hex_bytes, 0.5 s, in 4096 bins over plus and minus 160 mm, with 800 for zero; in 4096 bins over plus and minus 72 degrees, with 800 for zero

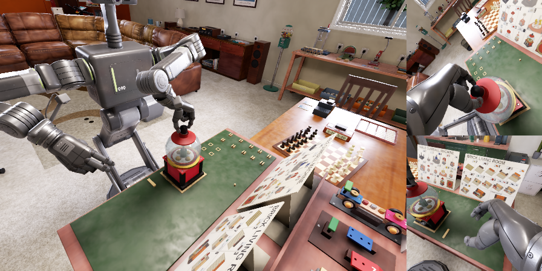R -285 439 433, 34 84 42, 78 0 -63, 49, tips 15 15 125, 24 79 126, 6 79 126, -10 40 66, -22 39 59. L -47 411 599, 0 100 0, -75 0 -66, 19, tips 16 -23 124, 15 -71 125, 7 -44 74, -10 -40 66, -22 -39 60. Base. Camera 680, 4 59 80, 100 -7 0

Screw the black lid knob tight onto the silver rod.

8038028018008008007C38008008008008008008008008008008008008008008007FB8097FD7FA80B69DCC9800800800800800800800800800800800800800800800800800800
